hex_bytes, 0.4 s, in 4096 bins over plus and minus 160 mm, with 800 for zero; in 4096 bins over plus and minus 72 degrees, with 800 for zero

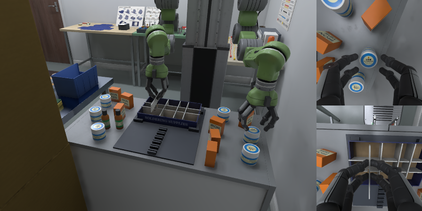R -7 432 852, 0 100 1, 97 0 -24, 0, tips 19 -5 146, 18 8 146, -18 7 145, -18 -6 146. L 350 448 639, 0 100 0, 100 0 -4, 52, tips 18 34 146, 18 -34 146, -18 -34 146, -18 34 147. Base. Camera 522, 0 50 87, 100 1 0

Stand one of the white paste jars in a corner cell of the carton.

83A7F88247F87F9838FFF800800800800800800800800800800800800800800800800800800966800800800800800800800800800800800800800800800
